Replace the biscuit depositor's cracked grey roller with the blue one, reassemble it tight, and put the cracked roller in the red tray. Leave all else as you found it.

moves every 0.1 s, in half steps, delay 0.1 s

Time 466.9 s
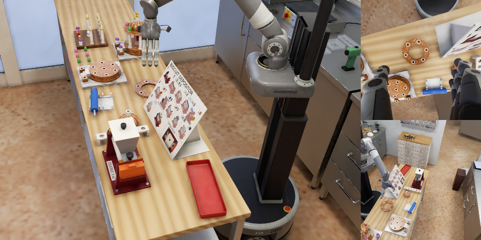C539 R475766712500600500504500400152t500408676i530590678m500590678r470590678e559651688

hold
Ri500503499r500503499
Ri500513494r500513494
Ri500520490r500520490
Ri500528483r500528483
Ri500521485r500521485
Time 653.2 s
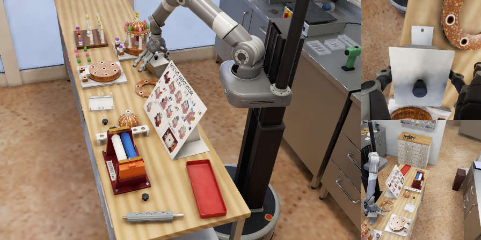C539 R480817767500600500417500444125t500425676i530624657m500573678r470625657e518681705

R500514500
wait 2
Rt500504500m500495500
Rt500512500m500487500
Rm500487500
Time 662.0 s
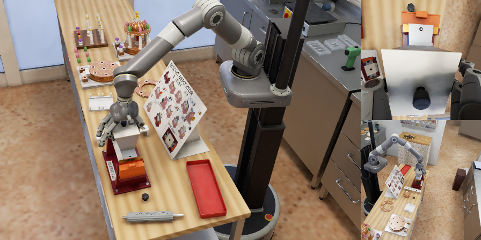C539 R454778566493600498406493467065t500451675i530595676m500539678r470594676e534657606

R500508500
R502508501
R502508501
R500508500
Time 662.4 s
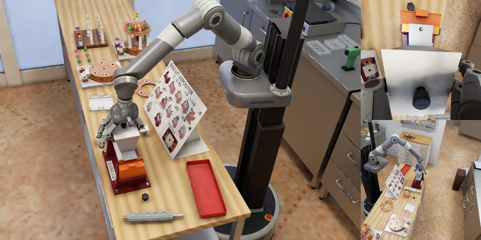C539 R454780566493600498406493466065t500451675i530595676m500539678r470594676e533658605

R499506502
hold
Rm500470491
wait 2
R502500501t500508500m500485497
Rt500501500m500499500
R500498500t500498500m500501500
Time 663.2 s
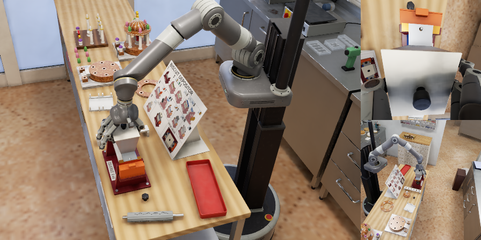C539 R454782566494600498406493467066t500451675i530595676m500540678r470594676e533658605

Rt500497500m500502500
Rt500496500m500503500
Rt500492500i500509496m500512500r500509496
R502496501t500484501i500517491m500519500r500519490
R502492501t500478501i500520488m500524500
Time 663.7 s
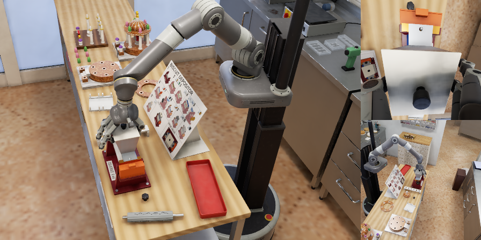C539 R454781566493600498406493467080t500445675i530599674m500548679r470599674e533658605

R500482500t500480500i500519487m500522499r500516489
R500472500t500489499i500513490m500514499r500513490
R500458500t500497499i500508493r500511492
R500448500i500504497m500502500
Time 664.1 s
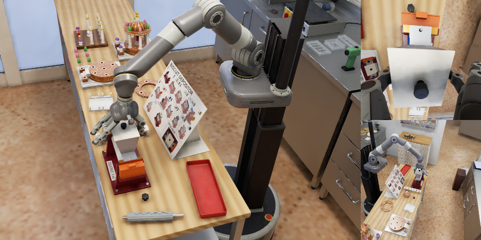C539 R455778566493600497406493467123t500425676i530621661m500571678r470617663e534656606

R500446500i500505496r500503498
R500448500t500499500r500501499
R500460500
R500470500
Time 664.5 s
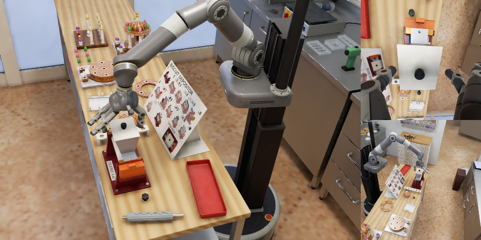C539 R454765566493600497406493467124t500425676i530624658m500573678r470624658e537652608

R500484500r500502498
Ri500502498r500503497
hold
hold
R494496517499500497500t500505500i500502498m500496500r500502498
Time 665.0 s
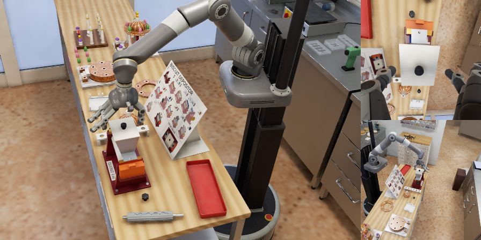C539 R454762566493600497406493467125t500425676i530623659m500573678r470622659e538651609

R486492537497498497500t500512500m500488500
R476490557493496495500i500502498m500488500
R470486572491494495500t500509500m500488500r500503497
R463484584491492495500t500505500m500488500
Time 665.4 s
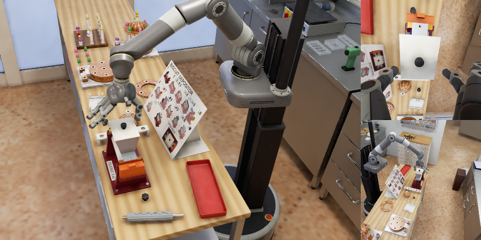C539 R451761573496600495406494465107t500433676i530622659m500564678r470621660e536650614

R460486592490492492500t500505500m500488500
R459488596490492492500t500506500m500488500
R458494597490492492500t500509500m500488500
R459500594490492492500t500509500m500488500e462518543
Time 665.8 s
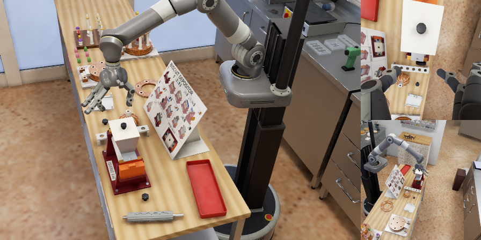C539 R443757593501599488409496459088t500439676i530622660m500550678r470621661e529650625

R460506592490494494500t500509500m500488500
R463520584491494495500t500510500m500489500
R467538575491494495500t500512500m500495500
R472560560491494495500t500512500m500496500
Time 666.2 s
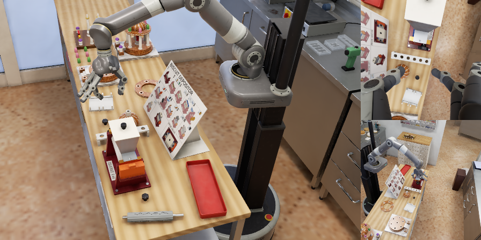C539 R434759613508598481411498454063t500449676i530622660m500536678r470621661e520655635

R478576551493494495500t500512500
R480586546495496496500t500501500
R482592542495496496500t500504499i500501499m500491498r500503498
R484594541493496497500t500503500i500503497m500499500r500504496
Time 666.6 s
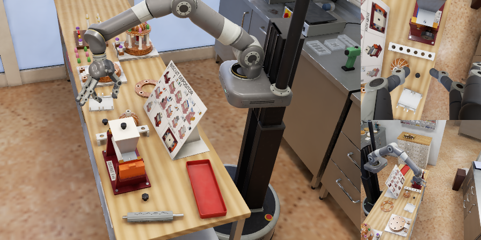C539 R429772624512596477413499450048t500461676i530622660m500532678r470621661e509666642

R482592540493496497500t500505500i500503497m500501500
R482592542494494498500m500504501
R482592540494494498500i500503497m500496499r500501500
R486582537494496498500t500507498i500499500m500486496r500495505
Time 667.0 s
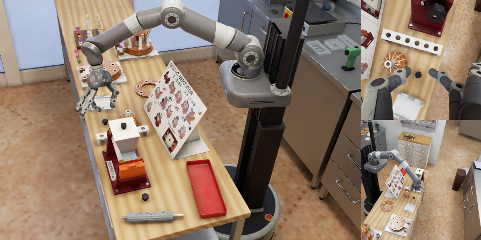C539 R425793633517595472415500447043t500464676i530621660m500530678r470624657e499683650

R488570532496498499500t500502500i500505496m500501500r500501500
R491550522498498499500i500503497r500501499
R494530515498498499500i500503497
R495516507i500505496m500504501r500502498
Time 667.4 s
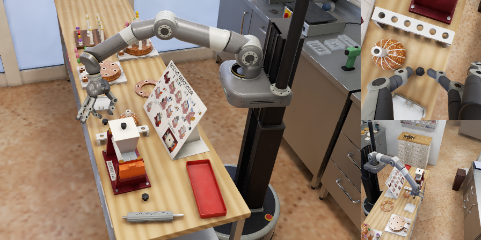C539 R422812641521593470417500444037t500467675i530620661m500527677r470623658e493698655

R499510504i500505496r500503497
R499504502i500508493
Ri500504496
hold
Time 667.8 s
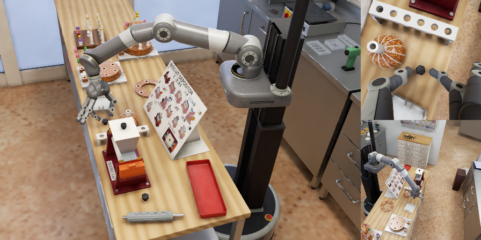C539 R422814642521593469417500444041t500467675i530623658m500531678r470622659e493701656

hold
R501516498
R501532498
R501536498
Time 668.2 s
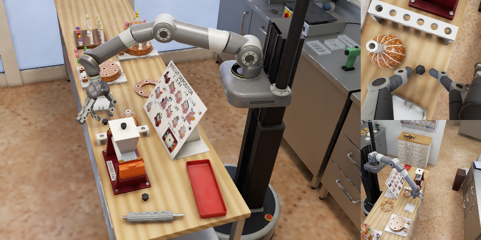C539 R422815642521593469417500444041t500467675i530625657m500531678r470622659e493702656

R498528499
R500516500
hold
R500500500
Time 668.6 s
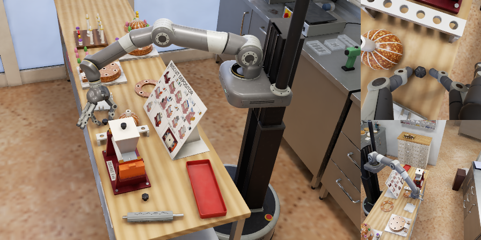C539 R422822642521593469417500444041t500467675i530625657m500531678r470622659e492707656

R500500500500502500500
hold
hold
Rt500503500m500496500r500503497
Rt500504500m500495500
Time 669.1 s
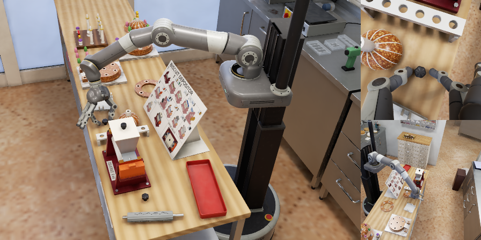C539 R421822642521593469417500444041t500467675i530625657m500531678r470622659e492707656

Rt500504500
Rt500504500m500495500r500503497
Rt500504500m500495500
Rt500504500m500495500
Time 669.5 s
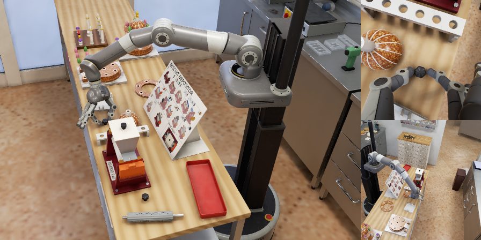C539 R422822642521593469417500445031t500471675i530625657m500525678r470621660e492707656

Rt500504500m500495500
Rt500499500m500499500
Rt500504499i500497502m500492497r500502498
Rt500509497i500493506m500485494r500499501
R500498500t500513495i500493506m500480492r500495504
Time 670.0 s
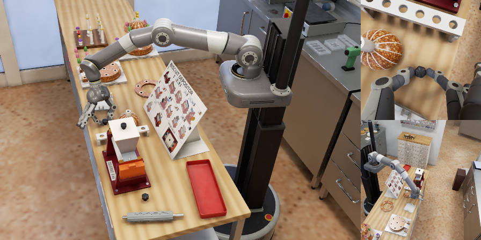C539 R422822642521593469417500445027t500473676i530625657m500522678r470621660e492707656

R500484500t500513496i500492506m500482493r500493506
R501466498t500513496i500492506m500482493r500492506
R507452488500498500500i500492505r500493505e507460488
R513444471i500492505m500481493e513446477
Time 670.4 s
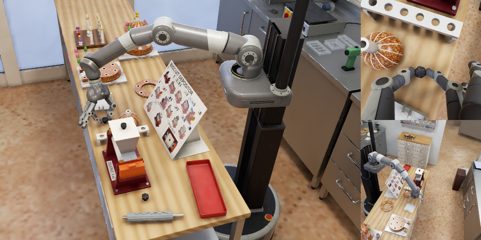C539 R422818642521593469417500445023t500474675i530615665m500521677r470613667e492704656

R523442451500496500500i500492505r500499501e518436470
R531442437500494500500i500492505e520434465
R534442429500492500500i500492504
R532442429500492500500i500492504
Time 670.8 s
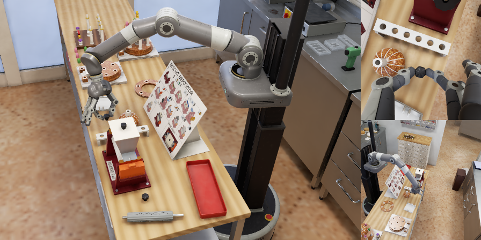C539 R426806632521593469418499442023t500475675i530605671m500521677r470607671e496690650

R534442429499494497500i500493504
R534440429499494497500
R532442429501494498500
R533442427501494498500
